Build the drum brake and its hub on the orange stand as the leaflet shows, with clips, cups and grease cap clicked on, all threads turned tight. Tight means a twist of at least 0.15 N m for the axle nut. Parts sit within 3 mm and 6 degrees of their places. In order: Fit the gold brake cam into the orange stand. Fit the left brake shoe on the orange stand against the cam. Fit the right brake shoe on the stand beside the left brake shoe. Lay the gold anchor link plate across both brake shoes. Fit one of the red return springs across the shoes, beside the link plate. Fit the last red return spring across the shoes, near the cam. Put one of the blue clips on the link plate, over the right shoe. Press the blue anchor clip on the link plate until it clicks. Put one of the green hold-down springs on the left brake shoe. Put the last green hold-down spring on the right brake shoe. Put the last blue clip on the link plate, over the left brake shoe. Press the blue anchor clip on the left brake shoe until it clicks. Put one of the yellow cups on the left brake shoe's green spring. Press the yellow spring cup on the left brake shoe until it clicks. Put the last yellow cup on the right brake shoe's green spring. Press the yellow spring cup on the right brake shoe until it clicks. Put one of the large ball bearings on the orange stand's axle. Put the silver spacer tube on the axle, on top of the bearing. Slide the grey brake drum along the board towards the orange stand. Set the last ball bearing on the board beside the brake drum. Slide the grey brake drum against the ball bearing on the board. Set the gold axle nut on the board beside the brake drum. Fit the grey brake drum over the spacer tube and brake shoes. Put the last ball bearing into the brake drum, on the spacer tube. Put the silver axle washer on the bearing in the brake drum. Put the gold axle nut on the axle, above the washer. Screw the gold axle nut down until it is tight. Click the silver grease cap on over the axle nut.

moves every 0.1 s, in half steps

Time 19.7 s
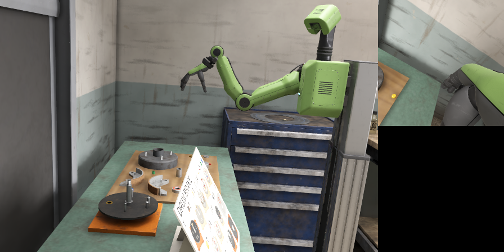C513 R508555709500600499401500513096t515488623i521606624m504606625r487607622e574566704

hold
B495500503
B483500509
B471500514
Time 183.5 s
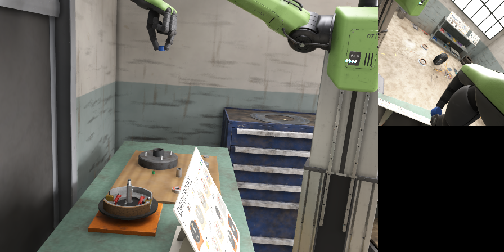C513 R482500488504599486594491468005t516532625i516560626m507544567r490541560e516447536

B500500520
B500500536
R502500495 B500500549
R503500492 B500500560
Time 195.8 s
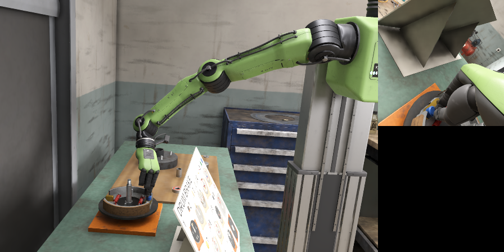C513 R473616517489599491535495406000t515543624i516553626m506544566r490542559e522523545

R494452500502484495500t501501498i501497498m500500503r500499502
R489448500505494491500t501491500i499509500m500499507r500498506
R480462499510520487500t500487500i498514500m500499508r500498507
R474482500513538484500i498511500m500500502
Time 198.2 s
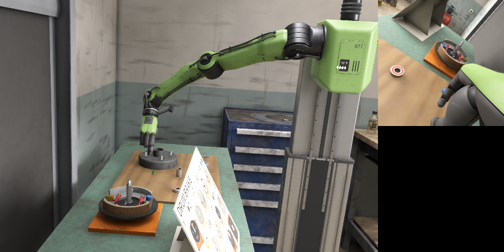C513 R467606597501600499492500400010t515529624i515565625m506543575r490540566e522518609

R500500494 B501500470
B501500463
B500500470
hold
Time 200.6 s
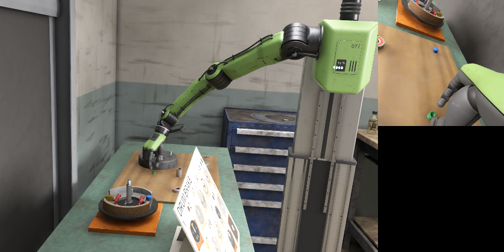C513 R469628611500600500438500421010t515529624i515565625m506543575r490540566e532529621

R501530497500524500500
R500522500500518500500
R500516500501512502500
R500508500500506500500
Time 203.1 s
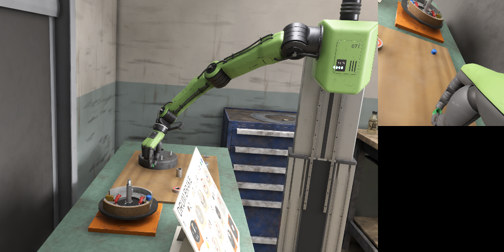C513 R467623611500600501446501416001t515534624i516557626m507544566r490542559e530526621

R471412486498446507500
R459420462498452516500
R447434437496462523500
R436462420494482528500
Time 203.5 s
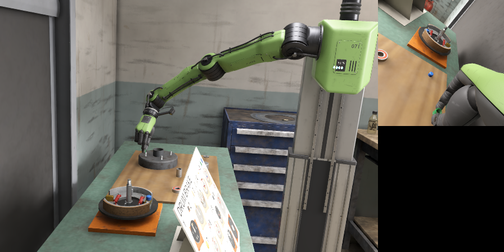C513 R459607606491600499475496403001t515534624i516557626m507545566r490542559e523519615

R428490410493504531500
R426508405490522530500
R430516403489534528500
R434520403488546524500
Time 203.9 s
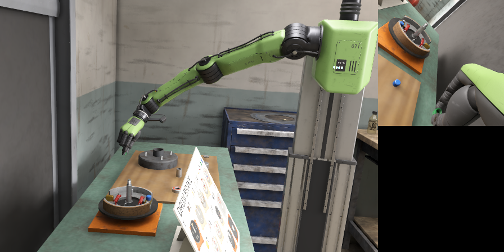C513 R441605583467594495469484406001t515534624i516557626m507545566r490542559e521523608

R441520401486552519500
R453516402485556512500
R464510404486558508500
R477506404484558504500
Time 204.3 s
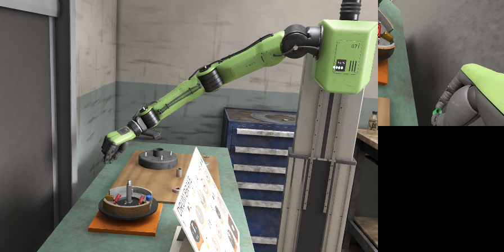C513 R431608565457590500441472424001t515534624i516557626m507545566r490542559e522531600

R488500404482556498500
R502494400483556494500
R512486399484554491500
R525478395484554487500
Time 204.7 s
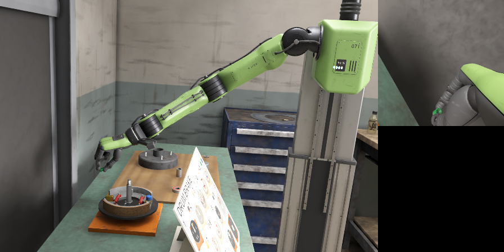C513 R430607542462592507413467463001t515534624i516557626m507545566r490542559e524539586

R538470395484552482500
R551466396485546478500
R560468401486540475500
R568474405490534474500
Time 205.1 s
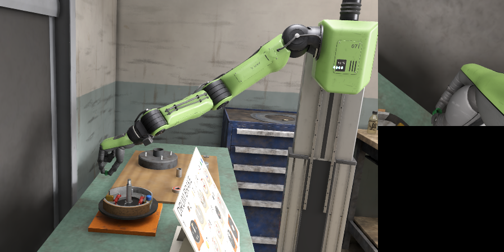C513 R441601519480598506402479500001t515534624i516557626m507545566r490542559e527542568

R571484407491526471500
R568518422492512475500
R559554438494500479500
R541570467497490486500
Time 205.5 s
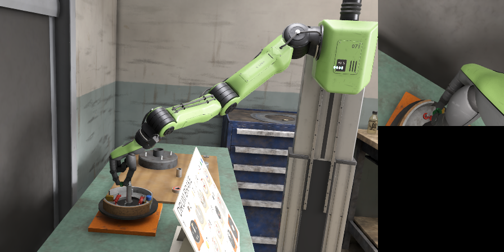C513 R456605501499600502401498511001t515534624i516557626m507545566r490542559e531543552

R519564488498486494500
R504538500
R500512500498496501500
R500500500
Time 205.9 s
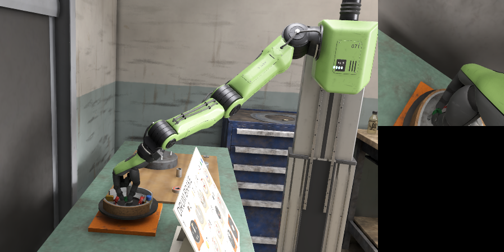C513 R459613500501600501400501505001t515534624i516557626m507545566r490542559e533544550

hold
R500500500500504500500
R497500503494518496500
R497502503489530494500
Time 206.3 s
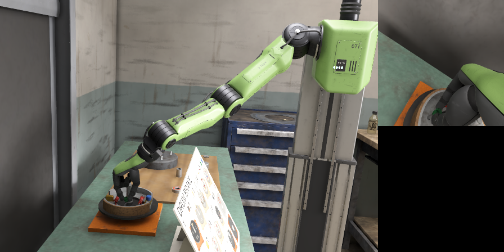C513 R459613500502600499401502510001t515534624i516557626m507545566r490542559e533544549

R498502501493522494500
R500504500
R500510500500498500500
R501518502500492500500
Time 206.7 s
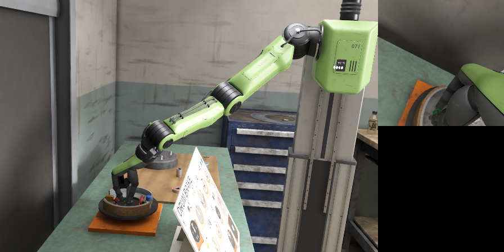C513 R458615500505600495402506519001t515534624i516557626m507545566r490542559e533541546

R500524500500488500500
R500528500500486500500
R502518499500490500500
R500506500
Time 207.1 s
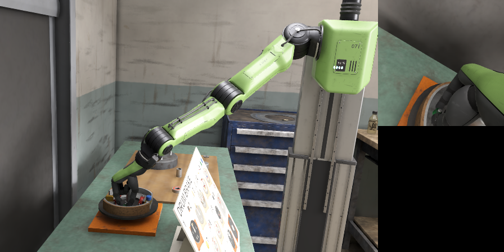C513 R459620500505600495401506510001t515534624i516557626m507545566r490542559e533540543

hold
hold
Rt500505499i501496499
Rt500502500i500499500
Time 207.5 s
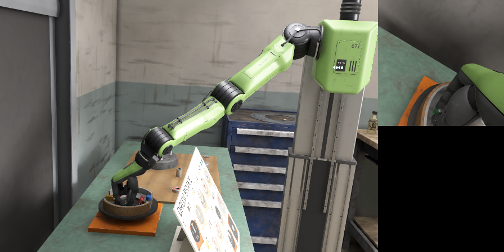C513 R458620500505600495401506510002t515534624i516557626m507545566r490542559e533540543

Rt500499500i500501500
Rt500498500i499502500
Rt500497500i499503500
hold
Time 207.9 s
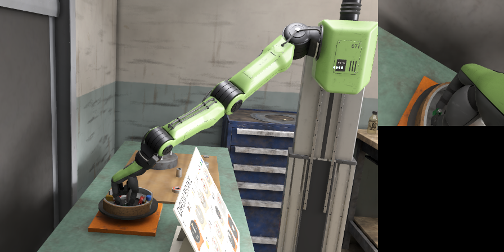C513 R458620500505600495401506510004t515532624i516558626m507545566r490542559e533540543

Ri500503500
Rt501501500
hold
Rt500501500
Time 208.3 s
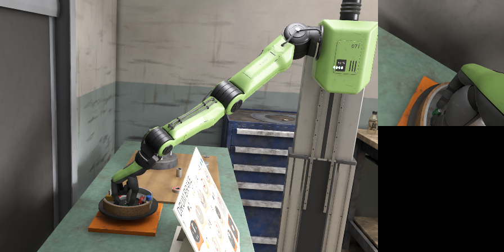C513 R458620500505600495401506510006t516532625i516561626m507545566r490542559e533540543

R502498499
R502484499501506502500
R504466500501512502500t500497500i499504500m500500502r500499503
R504438500503522501500m500501503r500499505
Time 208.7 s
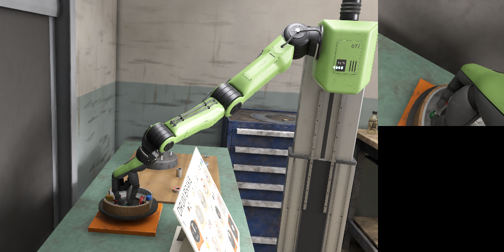C513 R459615500504600496402504517009t515530625i515563626m507545567r490541561e533542547

R511418500503528501500m500501504r500499505
R541428501503528501500t500499500m500500502r500499504
R576448507503526501500m499500502
R588468510503522501500m499500502
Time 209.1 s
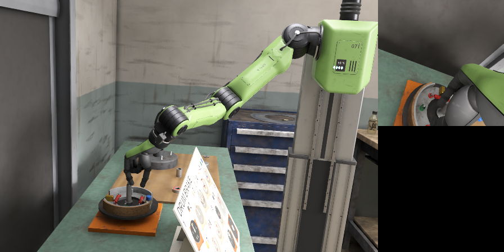C513 R470600501501600496407503536011t515529625i515565626m506545571r490540566e534547555

R581484515502516499500
R559498513
R527502504501504497500m500499501
hold
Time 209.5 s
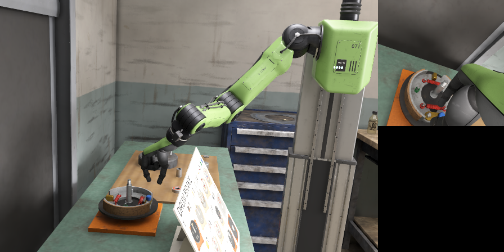C513 R479599503501600497409502542011t515529625i515565626m506545572r490540566e536551561

Rm500499501
Rm500500501
Rm500500501
Rm500500501
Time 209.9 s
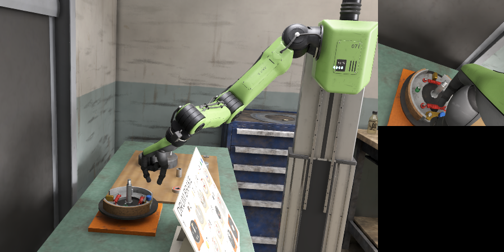C513 R480599503502600497409503542011t515529625i515565626m506544573r490540566e536551560

R503500501
hold
hold
hold
B500500497
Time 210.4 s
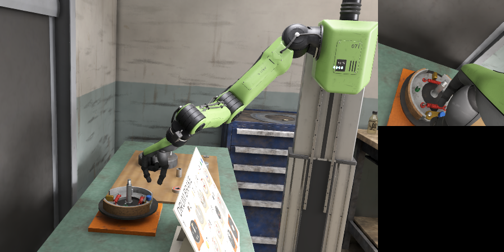C513 R480599503502600497409503542011t515529625i515565626m506544574r490540566e536551561

B500500486
B500500471
B500500456
R497500503 B500500444
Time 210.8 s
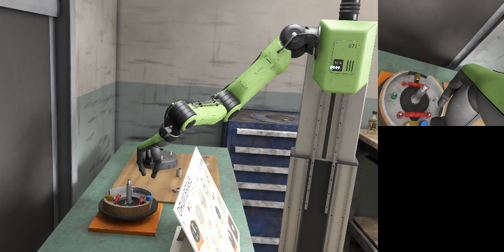C513 R472599519501600497414503551011t515529625i515565626m506544574r490540566e535551569

R499500503500500500500 B500500435
B500500431
R500498500 B500500429
B500500431
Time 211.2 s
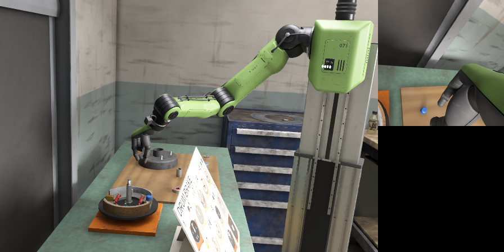C513 R462599556501600497426503568011t515529625i515565626m506544574r490540566e534551590

R501500502 B500500436
B500500444
R502500499 B500500455
R501498497 B500500469
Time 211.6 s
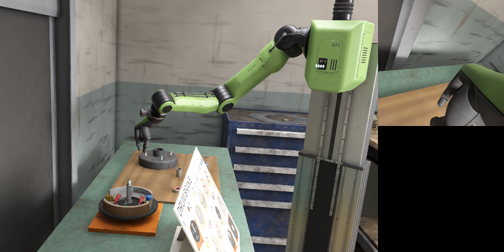C513 R460600584500600497438503578011t515529625i515565626m506544574r490540566e536551608

B500500484
R500498496 B496500496
B485500501
B470500502
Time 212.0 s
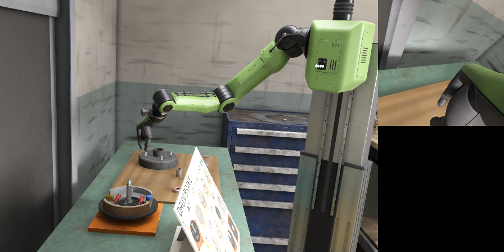C513 R462600589501600497439503579011t515529625i515565626m506544574r490540566e538551613

R507496508 B457500501
B448500501
B442500500
B441500501
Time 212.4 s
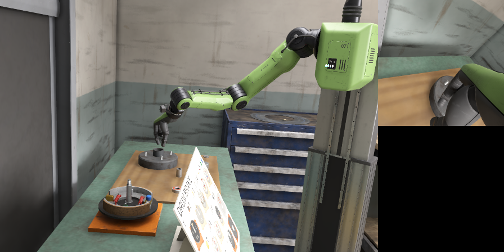C513 R478599607500600497439503579011t515529625i515565626m506544574r490540566e553551629

B443500501
B449500501
B460500500
B473500500
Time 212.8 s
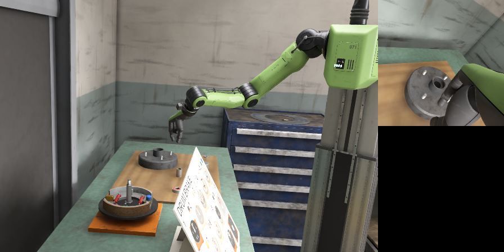C513 R492599623500600496439503579011t515529625i515565626m506544574r490540566e567551646

B487500501
B497500507
B501500520
R499500496 B501500536
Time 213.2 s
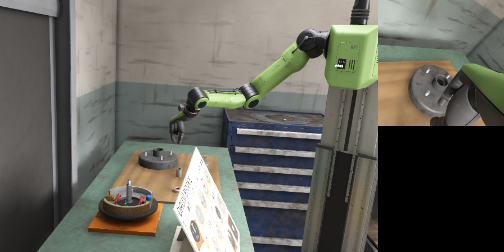C513 R492600616500600497436503577011t515529625i515565626m506544574r490540566e568551646

R503498497 B500500550
R504498499500498500500 B500500561
B500500567
R499500498 B500500569
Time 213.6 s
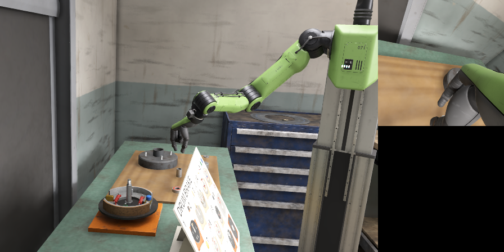C513 R497599583501600497422503563011t515529625i515565626m506544574r490540566e566551627

B500500566
B500500560
B500500550
R501498502 B500500536
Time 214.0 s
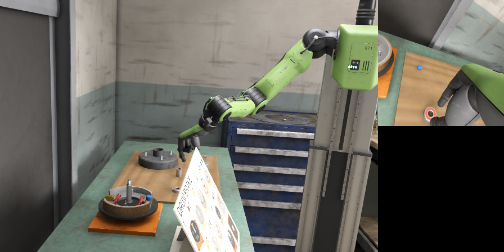C513 R506599554502600497413503549011t515529625i515565626m506544574r490540566e567551608

B500500520
R499500503
R499500503498502501500
hold
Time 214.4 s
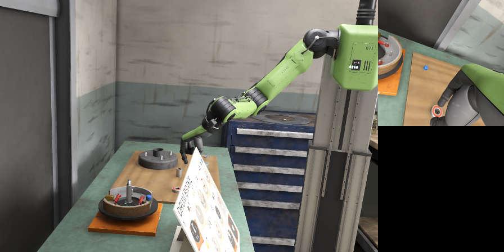C513 R507599551501600497412503547011t515529625i515565626m506544574r490540566e567551604

R500500500500500500500
hold
hold
R542506514500512500500
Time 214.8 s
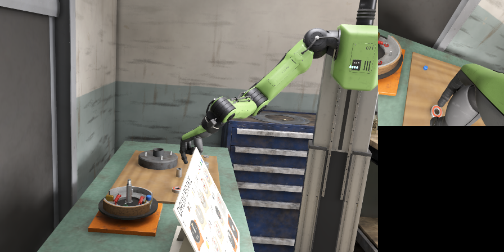C513 R508599551501600497413503548011t515529625i515565626m506544574r490540566e567551605

R580516529499524498500
R585530535499540496500
R569542533499554496500
R548552524499560496500
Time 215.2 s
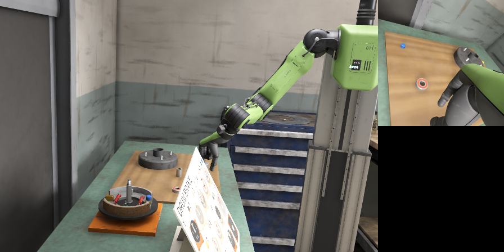C513 R524607558502600495433505574011t515529625i515565626m506544574r490540566e573557609

R532556515501562497500
R526554511504560499500
R525552509506558500500
R524542508508548499500
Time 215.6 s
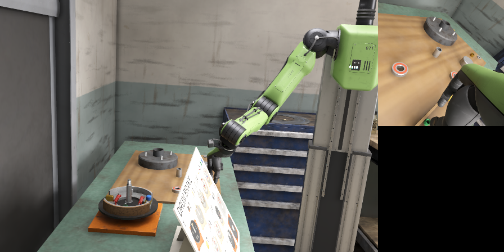C513 R530619560501600497472503596011t515529625i515565626m506544574r490540566e577558599

R519530505508536499500
R510516503504520500500
hold
hold
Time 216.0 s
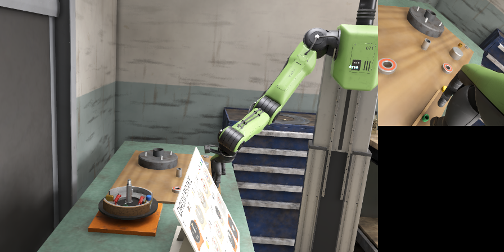C513 R532622561500600500484500599011t515529625i515565626m506544574r490540566e578557593

hold
R502500499
R500504500500502500500
R496526500500510500500
